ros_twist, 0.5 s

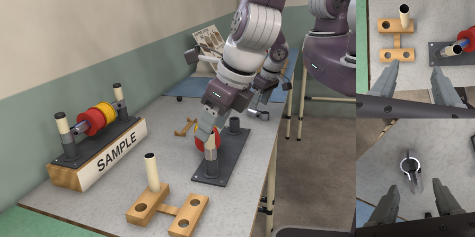R 278 -172 63, 26 -21 -94, 63 77 1, 58. L 406 340 216, 39 -18 -90, -41 -91 1, 56. Base. Camera 341 853 476, 23 -88 -41, -97 -21 -10

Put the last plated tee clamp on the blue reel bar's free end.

right_twist: {linear: {x: 0.023, y: -0.026, z: -0.071}, angular: {x: 0.00, y: 0.00, z: 0.00}}
right_gripper: {position: 0.058}
left_twist: {linear: {x: 0.000, y: -0.001, z: 0.000}, angular: {x: 0.00, y: 0.00, z: 0.00}}
left_gripper: {position: 0.056}
cmd_vel: {linear: {x: 0.000, y: 0.000}, angular: {z: 0.000}}
